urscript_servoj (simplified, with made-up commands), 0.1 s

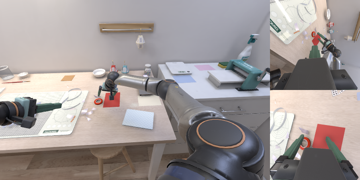R joints 66 48 -69 65 -118 54 -121, 647 -393 30, 54 -4 -84, -55 -77 -32, 80. L joints 89 15 -91 72 107 -35 69, 575 -115 187, 29 -76 -58, 21 -54 82, 0. Torso joints 265. Camera 96 -65 539, 53 -60 -61, -75 -66 0
right: servoj([1.1450, 0.8336, -1.2085, 1.1321, -2.0591, 0.9502, -2.1039])
right: rq_move(0)
left: servoj([1.5568, 0.2596, -1.5963, 1.2614, 1.8653, -0.6140, 1.2066])
left: rq_move(255)
set_torso([0.265])

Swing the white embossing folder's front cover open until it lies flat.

right: servoj([1.1279, 0.8464, -1.2051, 1.1746, -2.0468, 0.9429, -2.0792])
left: servoj([1.5561, 0.2580, -1.5949, 1.2576, 1.8671, -0.6159, 1.2038])
